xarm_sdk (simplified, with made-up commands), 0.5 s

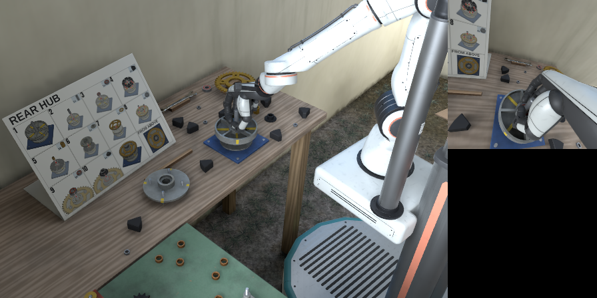R 435 298 63, 4 25 -97, 96 -27 -3, 3, tips 28 51 149, 26 86 155, 9 64 88, -14 61 79, -31 59 72. Base. Camera -482 1052 957, 61 -47 -64, -62 -78 -1
arm.set_servo_cartesian([435.2, 297.5, 63.1, -178.3, -14.9, 74.0])
arm.set_gripper_position(16)
arm.move_thumb(28.3, 50.9, 149.3)
arm.move_index(25.6, 85.8, 155.0)
arm.move_middle(9.2, 63.7, 88.3)
arm.move_ring(-14.1, 60.7, 79.5)
arm.move_little(-31.1, 59.0, 72.1)
base.move(0.0, 0.0, 0.0)

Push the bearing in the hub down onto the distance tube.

arm.set_servo_cartesian([430.5, 292.5, 65.9, -177.2, -14.0, 73.2])
arm.set_gripper_position(9)
arm.move_thumb(28.8, 50.1, 149.2)
arm.move_index(25.7, 86.6, 154.8)
arm.move_middle(9.4, 63.1, 89.9)
arm.move_ring(-14.5, 60.7, 79.4)
arm.move_little(-30.5, 58.9, 72.6)
base.move(-0.1, -0.1, 0.0)
